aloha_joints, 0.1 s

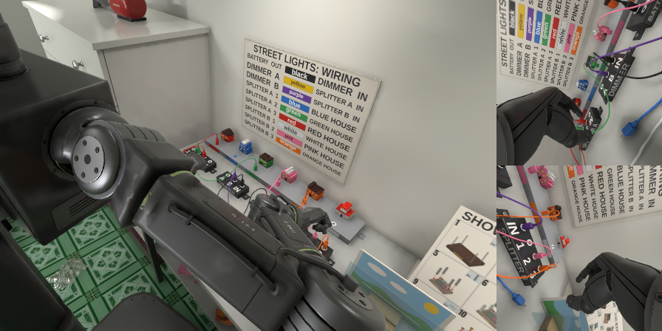R joints -33 78 -8 130 -10 -73 65, 379 -449 147, 11 -61 -79, 98 -8 21, 15, tips 13 20 104, 12 59 105, 6 36 62, -8 34 55, -18 33 50. L joints 2 2 -49 105 -50 -74 27, 445 15 95, 39 43 -81, -91 28 -29, 14, tips 12 -20 104, 13 -58 105, 5 -36 63, -8 -34 55, -18 -33 50. Torso joints 775. Base. Camera -92 -499 701, 68 39 -62, 53 -85 5
[0.041, 0.037, -0.860, 1.837, -0.880, -1.283, 0.474, 0.18, 0.012, -0.020, 0.104, 0.013, -0.058, 0.105, 0.005, -0.036, 0.063, -0.008, -0.034, 0.055, -0.018, -0.033, 0.050, -0.577, 1.369, -0.133, 2.265, -0.177, -1.271, 1.131, 0.18, 0.013, 0.020, 0.104, 0.012, 0.059, 0.105, 0.006, 0.036, 0.062, -0.008, 0.034, 0.055, -0.018, 0.033, 0.050, 0.775, 0.000, 0.000, 0.000]

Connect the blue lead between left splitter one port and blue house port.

[0.084, -0.041, -0.882, 1.666, -0.880, -1.363, 0.356, 0.18, 0.012, -0.020, 0.104, 0.013, -0.059, 0.105, 0.005, -0.037, 0.063, -0.008, -0.034, 0.055, -0.018, -0.033, 0.049, -0.417, 1.246, -0.294, 2.106, -0.182, -1.225, 0.928, 0.18, 0.013, 0.021, 0.104, 0.012, 0.058, 0.105, 0.005, 0.036, 0.062, -0.008, 0.034, 0.055, -0.018, 0.033, 0.049, 0.775, 0.000, 0.000, 0.000]
